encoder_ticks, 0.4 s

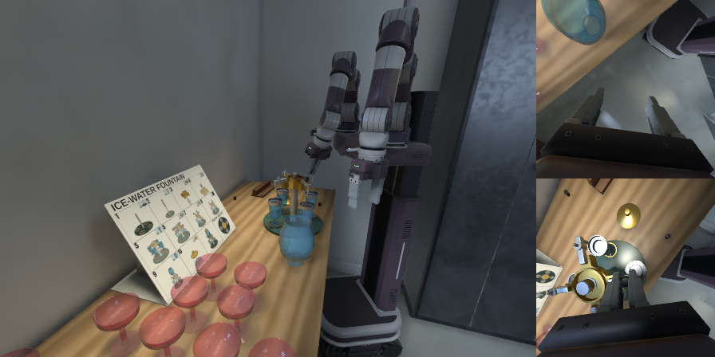R joints -57 26 33 91 -28 42 -29, 316 73 233, 19 -30 -94, -94 -33 -8, 15. L joints 50 17 29 112 0 21 60, 268 436 242, 1 1 -100, -94 -34 -1, 73. Torso joints 844. Base. Camera 622 1030 507, -12 -95 -30, -99 12 1
1402,2345,2429,3078,1725,2528,1724,15,2613,2243,2377,3322,2046,2290,2732,73,844,0,0,2048

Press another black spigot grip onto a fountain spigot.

1401,2343,2427,3080,1728,2532,1721,31,2613,2243,2377,3322,2046,2291,2732,40,844,0,0,2048
